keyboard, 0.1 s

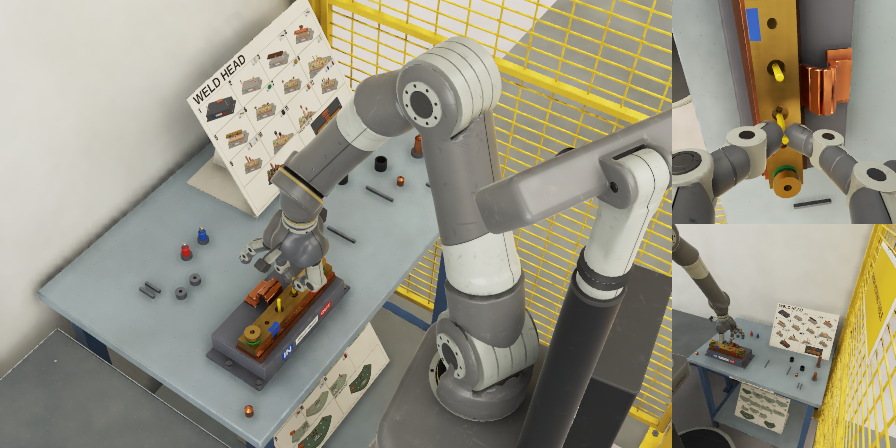R -72 1311 1015, -9 99 8, -73 -12 67, 0, tips 0 -12 175, 30 95 176, 0 10 178, -30 96 176. Camera 1446, 0 75 66, 100 0 0

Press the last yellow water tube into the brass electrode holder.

> w1
